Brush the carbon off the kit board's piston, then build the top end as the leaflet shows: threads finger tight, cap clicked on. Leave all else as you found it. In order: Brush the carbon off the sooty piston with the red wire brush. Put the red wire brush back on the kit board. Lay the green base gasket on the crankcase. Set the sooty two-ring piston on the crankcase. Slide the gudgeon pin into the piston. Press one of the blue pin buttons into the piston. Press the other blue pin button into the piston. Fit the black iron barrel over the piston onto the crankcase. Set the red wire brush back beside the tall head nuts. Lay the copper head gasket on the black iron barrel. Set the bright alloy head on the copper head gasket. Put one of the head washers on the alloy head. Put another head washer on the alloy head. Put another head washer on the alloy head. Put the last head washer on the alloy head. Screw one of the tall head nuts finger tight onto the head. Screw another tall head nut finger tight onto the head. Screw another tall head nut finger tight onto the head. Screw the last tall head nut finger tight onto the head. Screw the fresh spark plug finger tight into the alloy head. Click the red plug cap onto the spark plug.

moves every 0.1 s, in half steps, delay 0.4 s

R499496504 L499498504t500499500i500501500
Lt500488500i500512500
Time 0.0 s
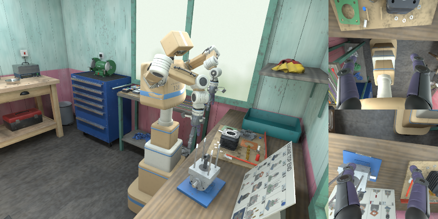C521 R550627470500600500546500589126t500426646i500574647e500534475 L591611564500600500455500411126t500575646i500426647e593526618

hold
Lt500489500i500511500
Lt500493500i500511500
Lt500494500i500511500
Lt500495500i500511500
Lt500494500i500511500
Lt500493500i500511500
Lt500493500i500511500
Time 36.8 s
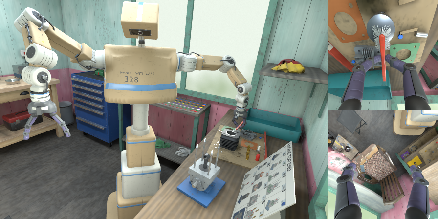C521 R393599415500600500597500523126t500426646i500574647e370498457 L648647561516597519420501560005t500511645i500489646e608539571

L495492502
L492476497499504502500
L486456491499508502500
L470444477501516504500
L456446463502526507500
L450464455502534507500
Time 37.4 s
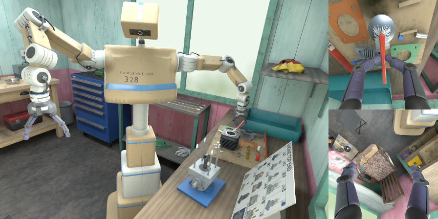C521 R393599415500600500597500523126t500426646i500574647e370498457 L648646561514598516420502560005t500511645i500489646e607539572

L450486450499536508500
L447496445499538510500
L448498443499538510500
L452496443499536508500
L459496441499536508500
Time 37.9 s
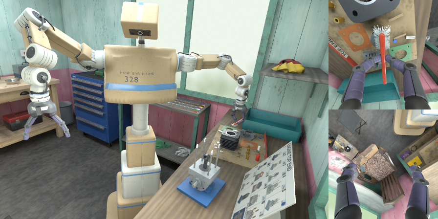C521 R393599415500600500597500523126t500426646i500574647e370498457 L640634553513598514433498575005t500511645i500489646e604535578

L462498438499536508500
L468498436497536508500
L473496433497536508500
L476496430498536506500
L481498428498536506500
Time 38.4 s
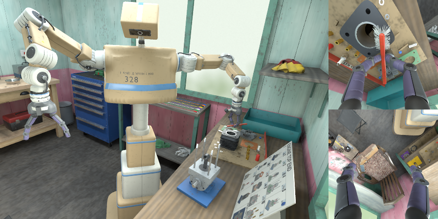C521 R393599415500600500597500523126t500426646i500574647e370498457 L627634537509599509464495593005t500511645i500489646e607535572

L486500425498536506500
L490504420496538505500
L494510420496538505500
L499526419494536504500
L499546419494534504500e502520416
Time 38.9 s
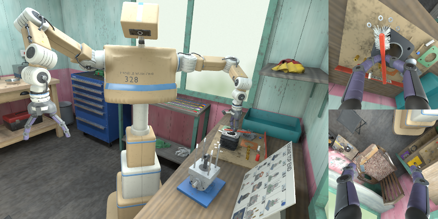C521 R393599415500600500597500523126t500426646i500574647e370498457 L620634518505600506498495600005t500511645i500489646e612538559

L500562432497530503500
L502568446497524501500
L499568472
L498560493496504499500
L498546506
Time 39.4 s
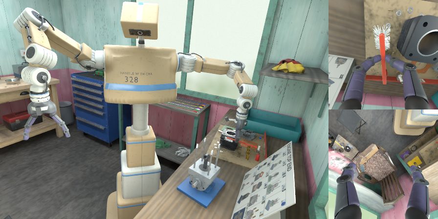C521 R393599415500600500597500523126t500426646i500574647e370498457 L619642495501600501532499595005t500511645i500489646e614543539

L498532506
L499520502
L497516501
L497510501
hold
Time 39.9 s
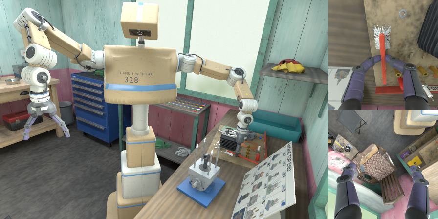C521 R393599415500600500597500523126t500426646i500574647e370498457 L620659488500600500543500590005t500511645i500489646e611551527

hold
hold
Lt500489496i500518492
Lt500499500i500501500
Lt500502500i500498500
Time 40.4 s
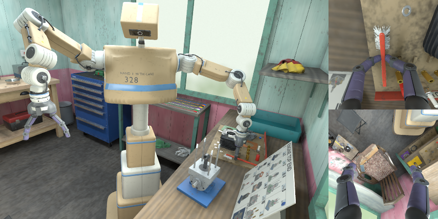C521 R393599415500600500597500523126t500426646i500574647e370498457 L620663487500600499543501590005t500511645i500489646e610554525

Lt500504500i500496500
Lt500507499i500493499
Lt500507500i500493500
Lt500504500i500495500
Li500498500
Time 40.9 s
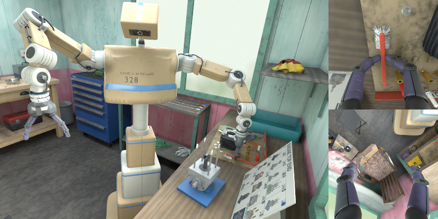C521 R393599415500600500597500523126t500426646i500574647e370498457 L620663487500600499543501590008t500513646i500488647e610554526

L499484502
L499464502
L502442505t500512500i500488500
L509426510499500497500t500524500i500476500
L527434524498502493500t500531500i500468500
